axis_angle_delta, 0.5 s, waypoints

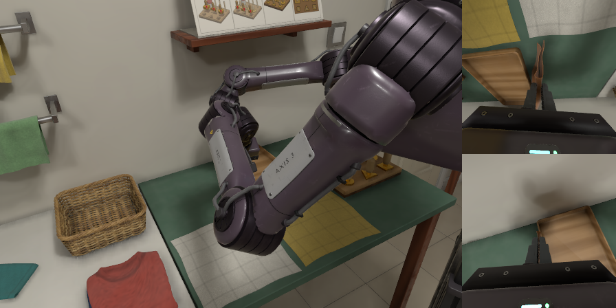R 644 -129 128, 42 -34 -84, -62 -78 0, 2. L 498 -10 126, 34 -27 -90, 63 78 0, 9. Base. Camera 17 622 648, 53 -68 -51, -80 -59 -4

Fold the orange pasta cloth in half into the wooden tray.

right position: 0.9 -0.7 0.0; rotation: 0.00 0.02 1.00 4.7; gripper: 0.0
left position: 0.0 -2.0 0.1; rotation: -0.02 -0.09 1.00 4.9; gripper: 0.5
base: 0.1 0.0 0.0
